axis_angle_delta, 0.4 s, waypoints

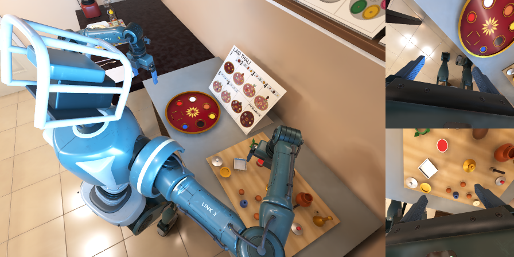R 291 -496 197, 0 0 -100, -2 -100 0, 110. L 390 147 278, 0 0 -100, 0 -100 0, 110. Base. Camera -76 -417 848, 48 31 -82, 53 -85 -1

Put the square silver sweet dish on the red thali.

right position: 0.5 1.4 -0.9; rotation: 0.09 0.01 -1.00 22.2
base: 0.0 0.0 0.0
